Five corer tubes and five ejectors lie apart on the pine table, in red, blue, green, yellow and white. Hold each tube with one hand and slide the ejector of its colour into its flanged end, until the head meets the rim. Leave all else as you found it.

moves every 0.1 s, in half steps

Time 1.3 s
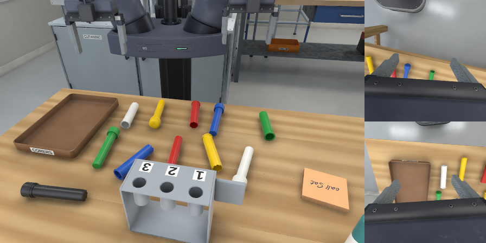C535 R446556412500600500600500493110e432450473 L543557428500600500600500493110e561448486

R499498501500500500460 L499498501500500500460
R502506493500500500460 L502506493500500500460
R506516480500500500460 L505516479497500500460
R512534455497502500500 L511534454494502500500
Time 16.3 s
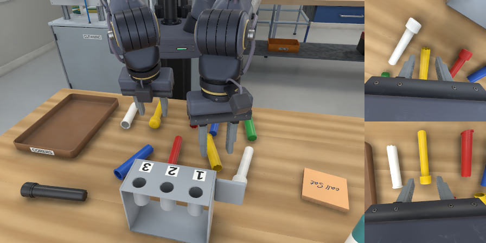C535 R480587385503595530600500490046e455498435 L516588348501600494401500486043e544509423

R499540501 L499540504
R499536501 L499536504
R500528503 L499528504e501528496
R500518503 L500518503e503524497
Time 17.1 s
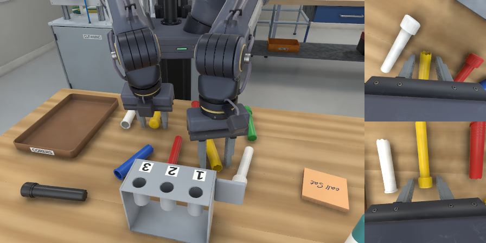C535 R480595384503595530600500490046e455503433 L516595348501600493401500486043e544514422

R500498503500500500460 L500498503500500500460
R500500503500500500460 L500500503500500500460
L500498503
R497498503500500500460 L500498503500500500471
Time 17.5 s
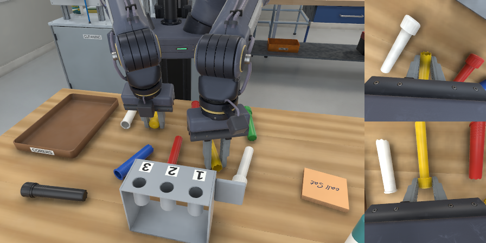C535 R480595384503595530600500490027e455503433 L516596348501600494401500486022e544514422

R497498503500500500472
hold
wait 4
R500484503 L497484503
R500468503 L497468503
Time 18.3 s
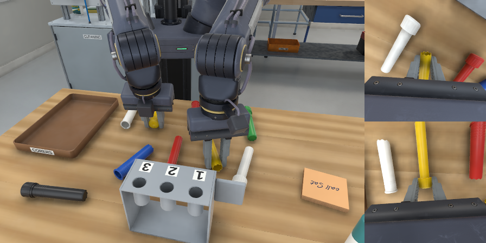C535 R480594384502595530600500490026e455503433 L516595348501600494401500486021e544514422

R499446501499504499500 L497444503499496501500
R496436501499512501500 L496434501497488503500
R490444498497530503500 L493440498496472504500
R485466495496548504500 L487462496494454506500
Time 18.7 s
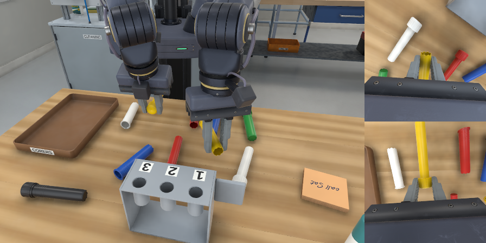C535 R480583384505596528598501480026e453495436 L515583348500600492403498476021e545507424

R479484493494566506500 L482480493491440508500
R478494491494576506500 L480492491490432510500
R478498491496578504500 L483498491490430513500
R478498491499580501500e491478508 L483498491490434513500
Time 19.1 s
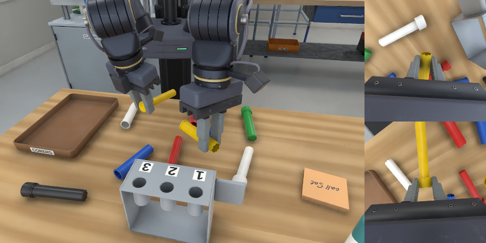C535 R475581382514597520575503433026e450488438 L512581346499599485425489434021e543503424

R478498491500580500500 L487496496493452510500
R478498491501580499500 L490496498496470507500
R478498491503578494500
R478498491504580493500 L499500501499496501500
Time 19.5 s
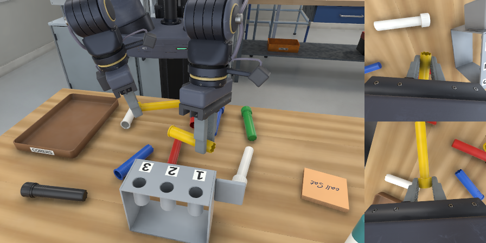C535 R471581380524597510525503403026e447483440 L510581345498598481445483418021e543501425

R476498490509580492500
R478498491510578490500
R478496491512574489500 L500498503
R482496493512568489500
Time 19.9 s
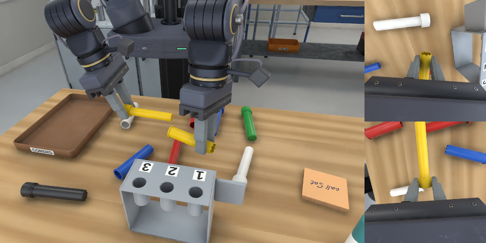C535 R466581377534594500469511406026e444480441 L510581345497598481445482418021e543501425

R487498493509550492500
R496498493504532493500
R506498492501516496500
R511498495
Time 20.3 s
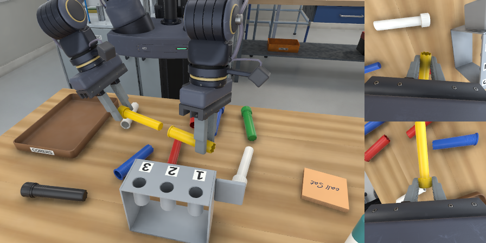C535 R465581375538592494445517418026e443479442 L510581345497598481445482418021e543501425

R511498495
R509498497
hold
hold
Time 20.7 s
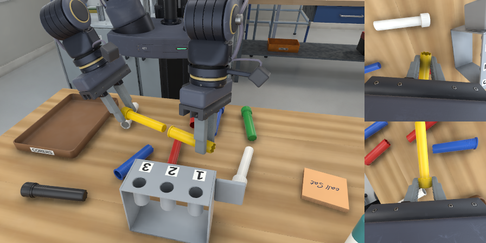C535 R467581374538592494445517418026e444480441 L510581345497598481445482418021e543501425

hold
R506498497
R513500493500502500500
R516500493
R514498495
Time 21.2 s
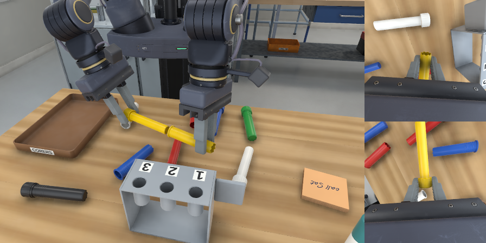C535 R469581373538593494445517419026e445481441 L510581345497598481445482418021e543501425

R511496495500500500500
R510498496
R509498494
R510500496
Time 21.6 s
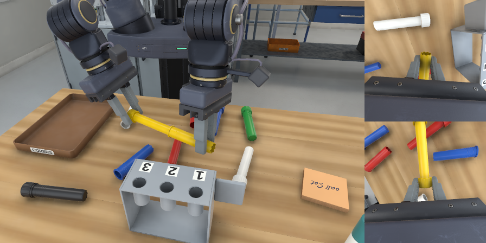C535 R471581371537593494445517418026e447483440 L510581345497598480445482418021e543501425

hold
hold
R499496501
hold
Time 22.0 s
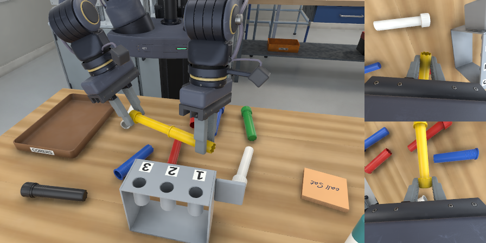C535 R472581371538593494445517419026e447483440 L510581345497598481445482418021e543501425

R500498500
R513498493
R526498483
R541498474
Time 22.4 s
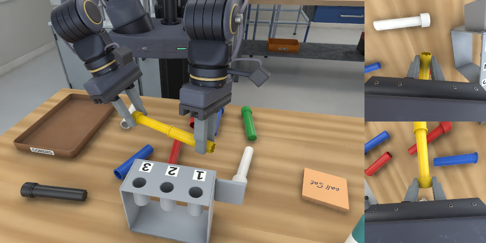C535 R475581369537593494445517418026e449485439 L510581345497598480445482418021e543501425

R552500467
R557500464
R556498466
R550498468
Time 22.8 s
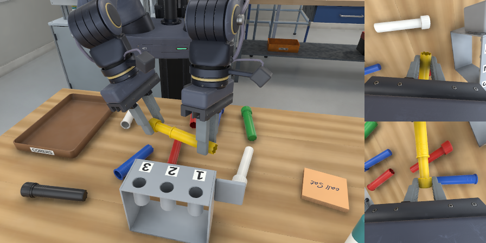C535 R485581362537593495445518418026e454494436 L510581344498598480445482418022e543501425

R540498475
R527498485
R519498490
hold
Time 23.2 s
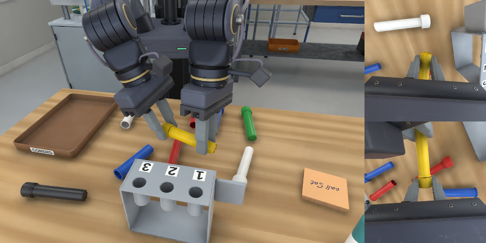C535 R492581358537593495445517419026e457501434 L510581344498598480445482418022e543501425

hold
hold
R500498500500500500516
hold
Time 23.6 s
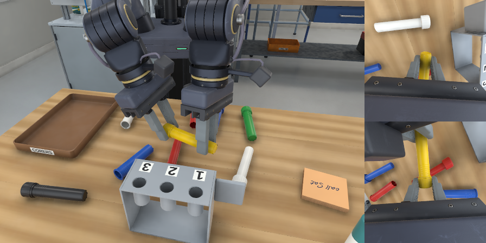C535 R492581357537593495445518418026e457501434 L510581344498598480445482418021e543501425

hold
hold
hold
hold
R493496507 L504498504501494501500
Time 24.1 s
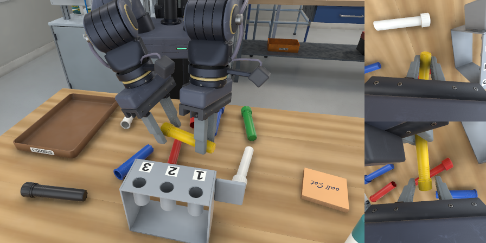C535 R492581357537593495445518418042e457502434 L510581345497598481445482418021e543501425

R483492514 L514498509503482503500
R471490519497496500500 L529498516507462504500e516502502
R463488522494490503500 L543498525510440507500
R464492518490476510500 L549498531513424507500
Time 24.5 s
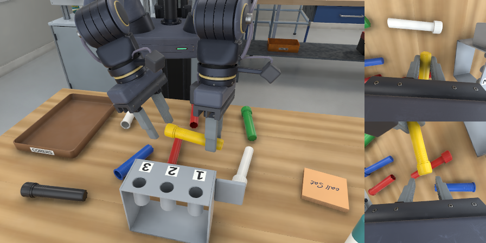C535 R487580360537593494447516416042e455495436 L515581347499599484469485406022e546500426

R476500507483456517500 L546498536515414507500
R484508498478438524500 L532498539514412506500
R486510494477426528500 L522498540514406503500
R485510493478422529500 L508500540513408502500
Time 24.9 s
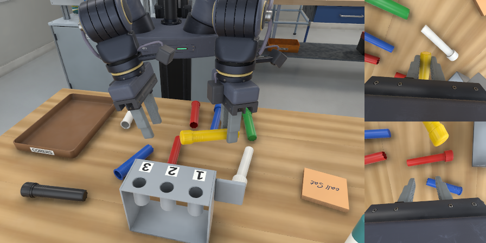C535 R483581360525597493484497401042e456495436 L523581355501600494532494406022e549496427

R485512493481420529500 L496504540513410499500
R485510493484418529500 L488518537511420497500
R486510494488420531500 L484532527509440497500
R486510494492420530500 L486546520506462497500
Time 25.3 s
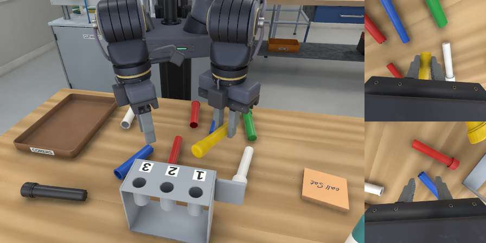C535 R480583358507599491545489411042e460499436 L521585362503600504579500438022e545495427

R486510494497424528500 L493552510501484499500e497534489
R487506496498436524500 L499548504500494500500
R493504498500458517500 L500532503
R494500500498476510500 L499516501499500499519
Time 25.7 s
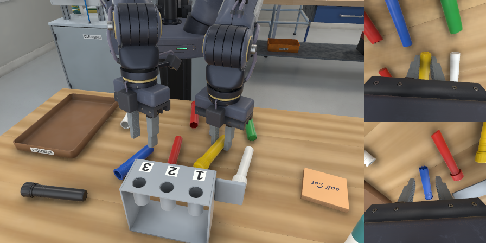C535 R478585356494599490580499441042e462503435 L521595363503600505583501445021e545501425

R496500501500490503500
hold
R499500504
hold
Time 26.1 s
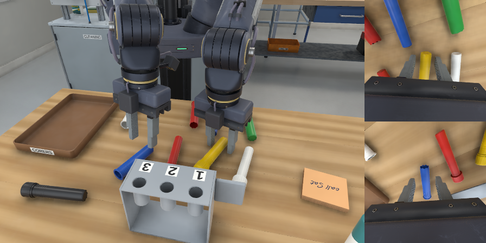C535 R477585356493599490583500444042e462504435 L520595362504600505583500445040e544501425

hold
hold
hold
hold
L500486503
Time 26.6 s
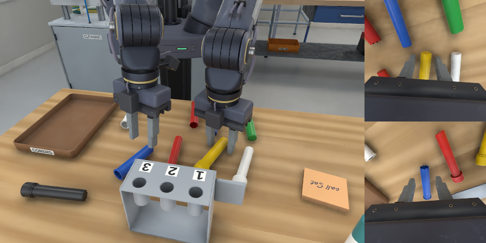C535 R477585356494599490583500444042e462504435 L521595363504600505583500444040e544501425

L499470504500500500506
L500454511499498501500
L501448524499494501500
L503460550496488501500
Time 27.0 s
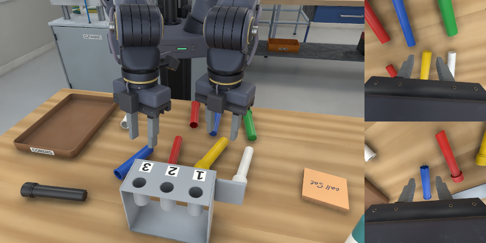C535 R477585356494599490583500444042e462504435 L521586366503600504585500447046e546494428

L506480578494482503500
L508494601491476503500
L509498608491472503500
L508498609493472504500
